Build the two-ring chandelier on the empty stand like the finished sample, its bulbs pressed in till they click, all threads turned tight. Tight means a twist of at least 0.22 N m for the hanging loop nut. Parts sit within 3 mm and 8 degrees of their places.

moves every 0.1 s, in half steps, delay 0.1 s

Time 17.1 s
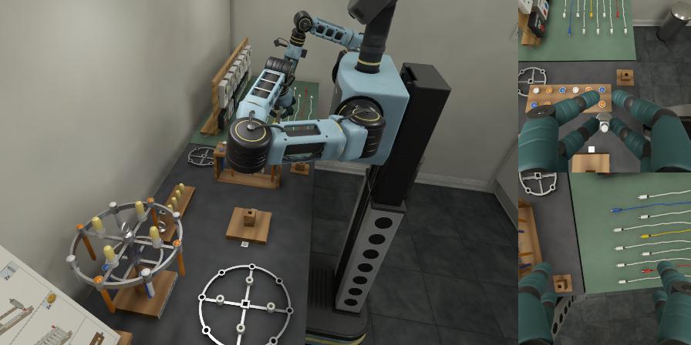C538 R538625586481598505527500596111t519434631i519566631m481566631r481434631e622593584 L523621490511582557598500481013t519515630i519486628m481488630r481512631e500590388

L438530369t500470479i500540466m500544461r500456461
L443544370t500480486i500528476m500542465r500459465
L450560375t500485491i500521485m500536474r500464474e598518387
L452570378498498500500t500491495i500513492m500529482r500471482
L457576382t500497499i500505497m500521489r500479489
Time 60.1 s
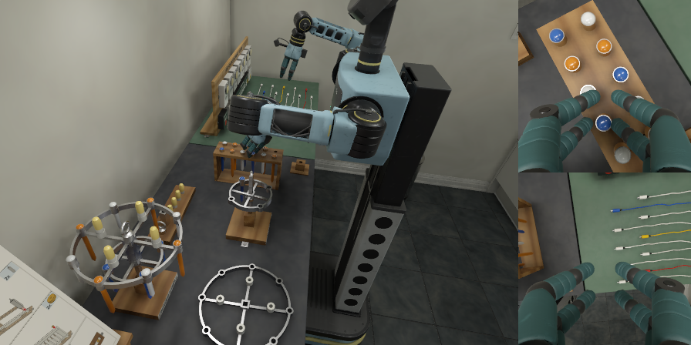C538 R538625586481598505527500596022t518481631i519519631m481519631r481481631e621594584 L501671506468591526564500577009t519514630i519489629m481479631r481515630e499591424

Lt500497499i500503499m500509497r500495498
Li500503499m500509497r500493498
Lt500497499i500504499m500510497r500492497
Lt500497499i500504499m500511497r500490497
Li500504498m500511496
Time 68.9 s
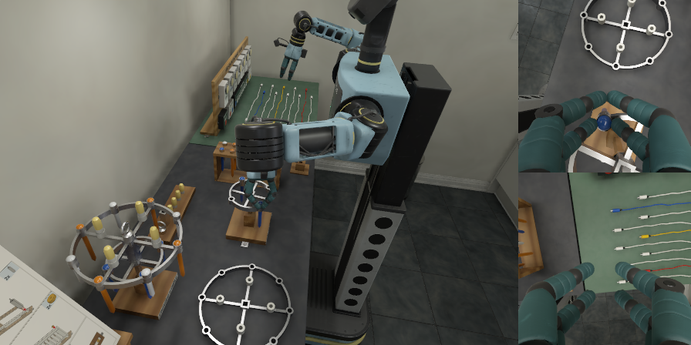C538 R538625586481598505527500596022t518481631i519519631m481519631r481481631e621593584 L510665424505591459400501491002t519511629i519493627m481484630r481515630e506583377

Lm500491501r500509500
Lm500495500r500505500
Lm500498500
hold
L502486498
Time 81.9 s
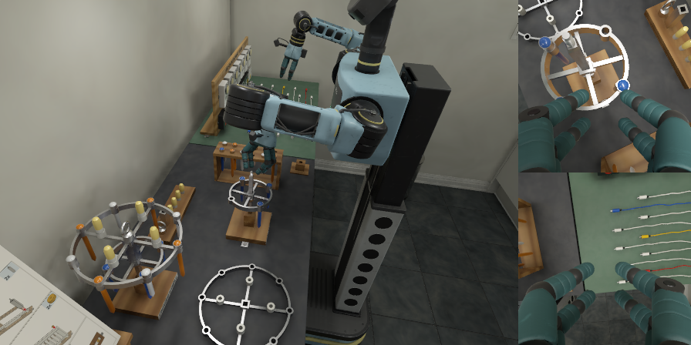C538 R538625586481598505527500596022t518481631i519519631m481519631r481481631e621593584 L504658463475591467419499559033t519524631i519475631m481475631r481524631e499579413

L414508613500544502500
L414506613500544502500
L415506615500542502500
L415506615502542502500
L416506612502542502500
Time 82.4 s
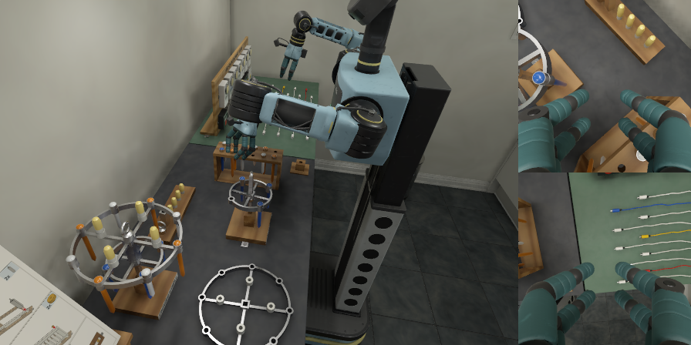C538 R538625586481598505527500596022t518481631i519519631m481519631r481481631e621593584 L487660485467591474439501579033t519524631i519475631m481475631r481524631e500583427

L423506603502540502500
L431504591500536502500
L447504568500528502500
L464502547500520502500
L480500526503512504500
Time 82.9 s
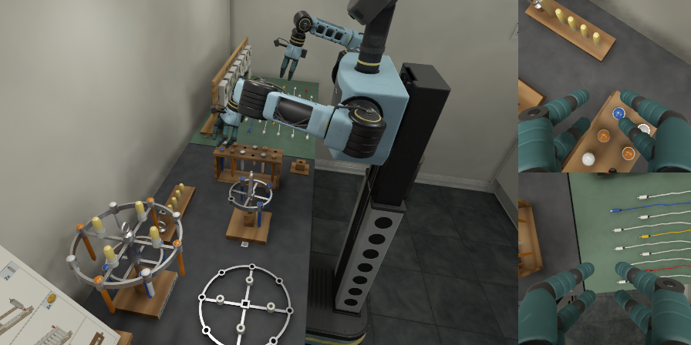C538 R538625586481598505527500596022t518481631i519519631m481519631r481481631e621593584 L472661505463591482460501592033t519524631i519475631m481475631r481524631e506589442

hold
hold
hold
hold
L502516498
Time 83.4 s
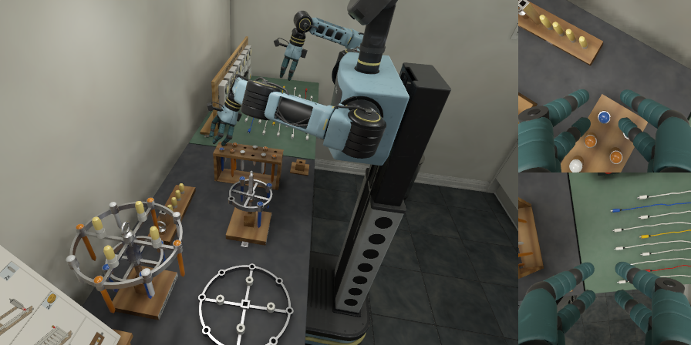C538 R538625586481598505527500596022t518481631i519519631m481519631r481481631e621594584 L469661509461591485465500594033t519524631i519475631m481475631r481524631e507591444

L502532498
L502542498
L502542498
L502540498
L502534498
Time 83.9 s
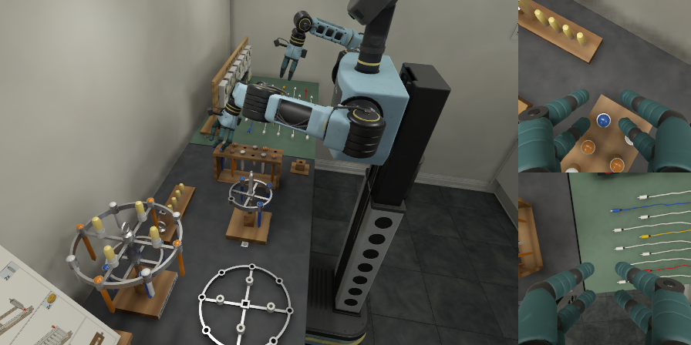C538 R538625586481598505527500596022t518481631i519519631m481519631r481481631e621594584 L469667509460591485465500594033t519524631i519475631m481475631r481524631e508594445

L502524498
hold
hold
Lt500495500i500506500m500505500r500495500
Li500510500
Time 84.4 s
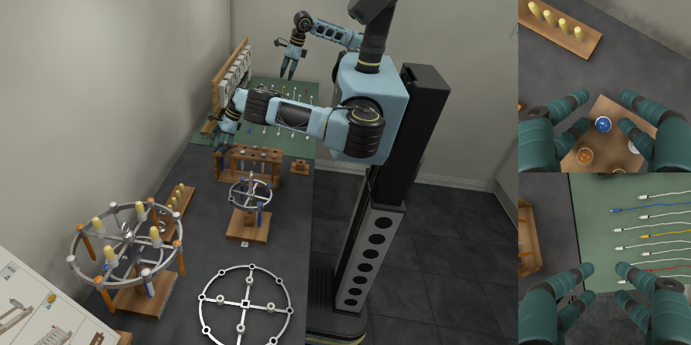C538 R538625586481598505527500596022t518481631i519519631m481519631r481481631e621593584 L469671509460591485465500594033t519524631i519475631m481475631r481524631e508596446

Lt500495500i500505500m500505500r500495500
Lt500495500i500505500m500506500r500495500
Lt500495500i500503500m500506500r500495500
Lm500506500r500495500
L502502498m500503499r500498499
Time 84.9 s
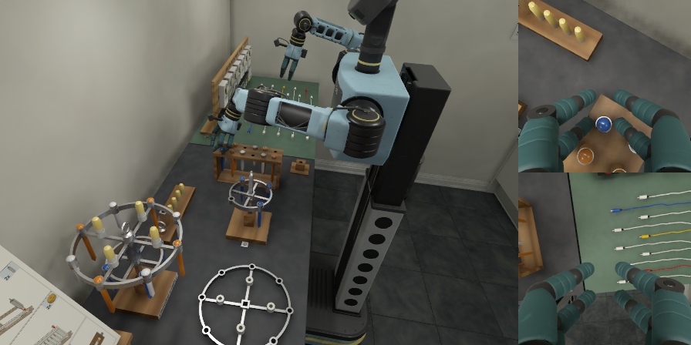C538 R538625586481598505527500596022t518481631i519519631m481519631r481481631e621593584 L469671509460591485465500594017t519517631i519484631m481480632r481518631e508596446

Lt500495498i500507497m500508497r500493497
Lt500492497i500512496m500513495r500488496
L502500498t500492497i500512495m500514495r500487495
L502494498i500508497r500488496
L502474498t500506502i500492503m500503501r500501501
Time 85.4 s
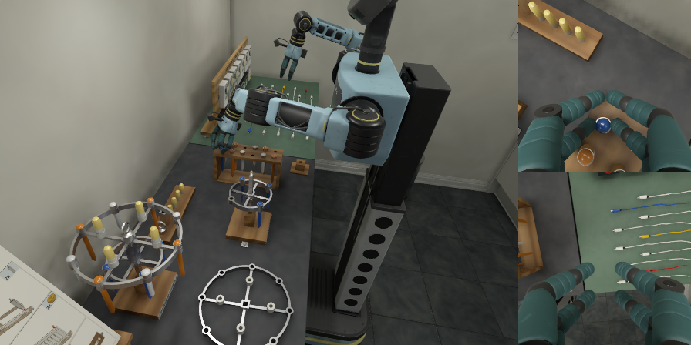C538 R538625586481598505527500596022t518481631i519519631m481519631r481481631e621593584 L469671509460591485465500594000t519508629i519494628m481483630r481514630e508596446

L502452498m500503501
L502428498t500506502i500492503m500504501r500500501
L504414497
L502404498m500504499r500497500
L502402498
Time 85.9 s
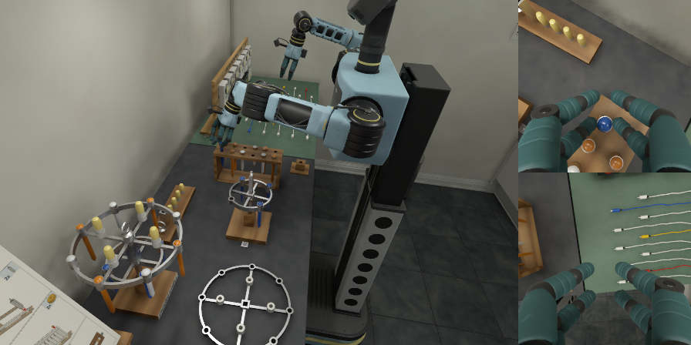C538 R538625586481598505527500596022t518481631i519519631m481519631r481481631e621594584 L469662509460591486465500594012t519514631i519486631m481484632r481517632e507591445

L501400494m500504498
L506404487r500495498
L512420453500492500500
L522438417500484500500m500504498r500494497
L530458383500476500500m500505498r500494498
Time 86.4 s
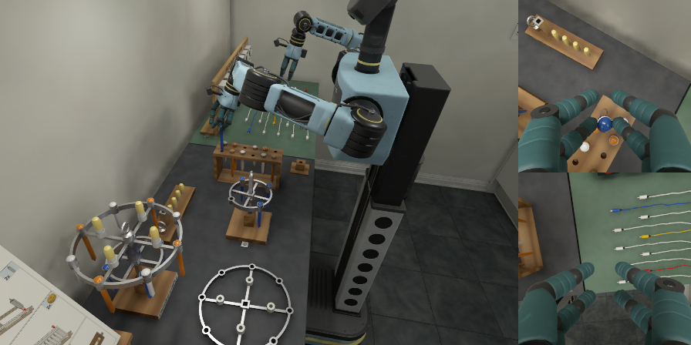C538 R538625586481598505527500596022t518481631i519519631m481519631r481481631e621594584 L469644507460591485465500594013t519515631i519486631m481484632r481517632e506581441

L533470362500472498500r500494498
L535480356500470498500e480458386
L537482353498468498500m500506498r500494498e488462386
L537486353498468498500e494470385
L539490353498468498500r500493498
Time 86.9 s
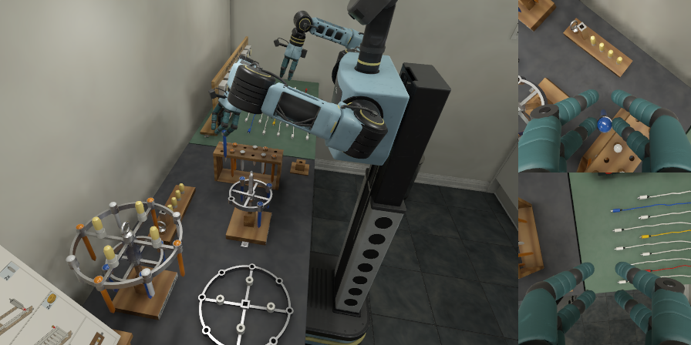C538 R538625586481598505527500596022t518481631i519519631m481519631r481481631e621593584 L475637483463591480450498586013t519515631i519486631m481484631r481516632e501572419

L537492351498468498500
L537496351498468498500m500507498
L537498353498468498500r500493497
L536500360498468498500r500492497
L533500378498472498500
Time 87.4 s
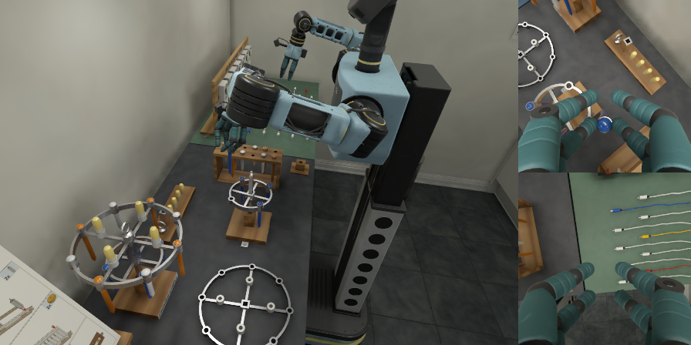C538 R538625586481598505527500596022t518481631i519519631m481519631r481481631e622593584 L482636455468591473433499574013t519515631i519486631m481484631r481516631e503569395

L527500402500478498500m500508497
L519502436
Lr500492497
Lm500509497
Lr500491497
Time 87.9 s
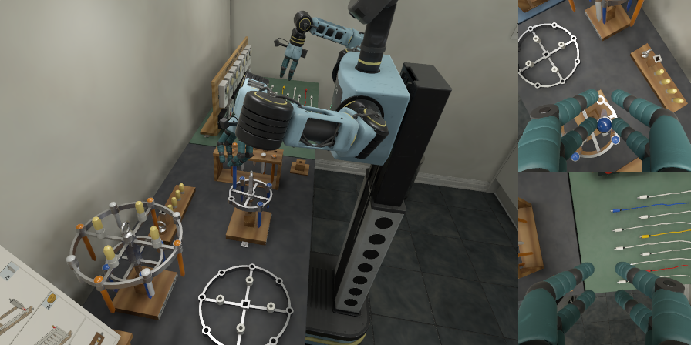C538 R538625586481598505527500596022t518481631i519519631m481519631r481481631e622593584 L487636437472591469424499565013t519515631i519486631m481484631r481516631e508570380

hold
hold
L498500486
L492502477m500510497
L488504468r500490497
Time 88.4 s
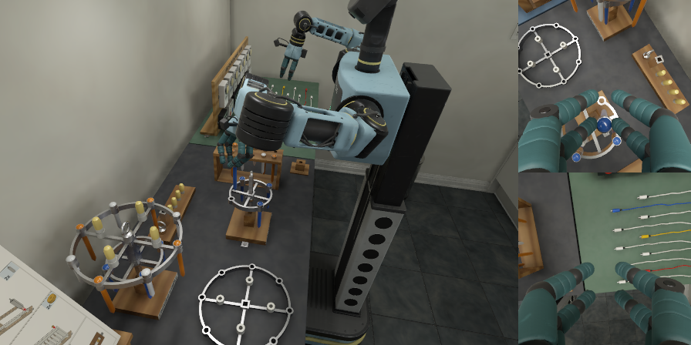C538 R538625586481598505527500596022t518481631i519519631m481519631r481481631e622593584 L487636437473591468424500564013t519515631i519486631m481484631r481516631e508570379

L488508466
L491514473
L497522484m500510496
L499526494
L502532498m500511496r500489496e495506507
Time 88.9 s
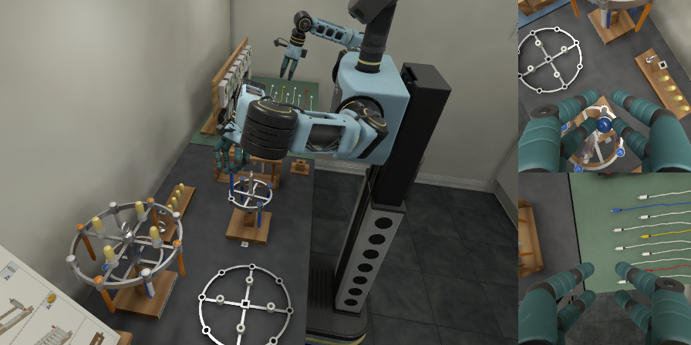C538 R538625586481598505527500596022t518481631i519519631m481519631r481481631e622593584 L485638432473591468423500564013t519515631i519486631m481484632r481516631e510572375

L502544498
L502558498
L502572498
L502582498m500511496
L502586498r500488496
